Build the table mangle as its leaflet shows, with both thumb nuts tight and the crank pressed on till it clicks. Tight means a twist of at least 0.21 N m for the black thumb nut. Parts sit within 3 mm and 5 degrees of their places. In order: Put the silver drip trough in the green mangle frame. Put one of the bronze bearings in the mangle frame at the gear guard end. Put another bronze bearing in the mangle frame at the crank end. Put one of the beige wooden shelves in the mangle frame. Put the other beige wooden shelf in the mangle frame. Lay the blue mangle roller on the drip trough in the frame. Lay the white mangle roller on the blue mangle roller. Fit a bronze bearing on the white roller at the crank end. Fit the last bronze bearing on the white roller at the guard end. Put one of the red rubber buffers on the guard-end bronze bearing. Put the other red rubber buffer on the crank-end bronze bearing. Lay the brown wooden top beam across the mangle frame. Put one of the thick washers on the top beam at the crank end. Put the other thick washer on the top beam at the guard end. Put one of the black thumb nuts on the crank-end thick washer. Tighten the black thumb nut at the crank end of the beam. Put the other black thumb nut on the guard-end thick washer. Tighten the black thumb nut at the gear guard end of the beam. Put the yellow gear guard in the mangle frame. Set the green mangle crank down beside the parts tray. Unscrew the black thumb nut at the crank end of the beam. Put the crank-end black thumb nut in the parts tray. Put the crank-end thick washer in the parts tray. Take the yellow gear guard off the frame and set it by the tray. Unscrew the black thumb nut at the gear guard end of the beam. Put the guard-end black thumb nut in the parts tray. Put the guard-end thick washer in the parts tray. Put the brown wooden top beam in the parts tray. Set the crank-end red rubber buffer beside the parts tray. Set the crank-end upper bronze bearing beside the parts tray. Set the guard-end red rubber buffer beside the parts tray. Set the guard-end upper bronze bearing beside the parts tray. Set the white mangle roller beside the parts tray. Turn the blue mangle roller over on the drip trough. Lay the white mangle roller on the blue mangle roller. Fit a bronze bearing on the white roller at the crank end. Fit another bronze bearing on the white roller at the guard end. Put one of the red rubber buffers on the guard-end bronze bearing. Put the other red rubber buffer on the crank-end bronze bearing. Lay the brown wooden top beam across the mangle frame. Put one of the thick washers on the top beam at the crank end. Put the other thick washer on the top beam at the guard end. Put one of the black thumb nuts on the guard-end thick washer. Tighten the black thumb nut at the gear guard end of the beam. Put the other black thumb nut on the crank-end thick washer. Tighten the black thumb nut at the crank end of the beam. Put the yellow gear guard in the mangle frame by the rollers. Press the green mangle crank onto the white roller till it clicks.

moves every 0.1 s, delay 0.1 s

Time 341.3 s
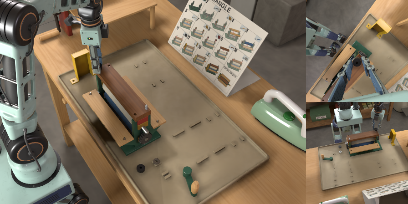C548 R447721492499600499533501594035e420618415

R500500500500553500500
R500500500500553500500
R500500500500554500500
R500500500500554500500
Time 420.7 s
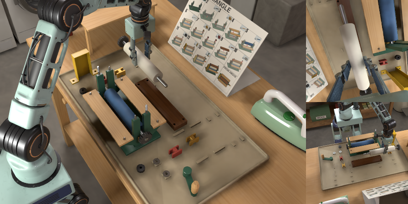C548 R486742526499600499418498443047e439646460

R510532528
R507532520
R504525511
R502519505
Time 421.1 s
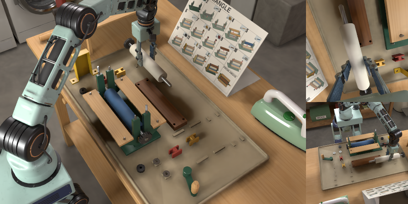C548 R490757537499600499418499443047e444659468

R501510501
R500505500
R500501500
hold
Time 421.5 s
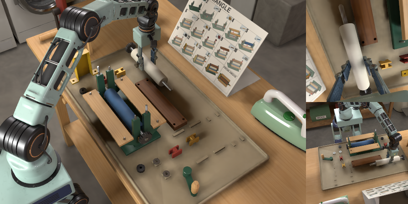C548 R490762538499600500418499443047e444661469

R500498499
hold
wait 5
R499496499
hold
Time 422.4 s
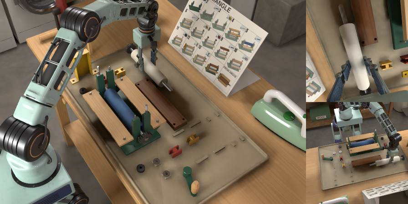C548 R490763538499600500418499443047e444661469

hold
R500497500
hold
R500499500
R500501500
R500502500
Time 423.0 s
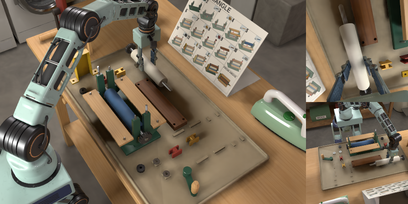C548 R490763538499600500418499443047e444661470

R500502500500499500500
R500502500
R500502500
R500501500
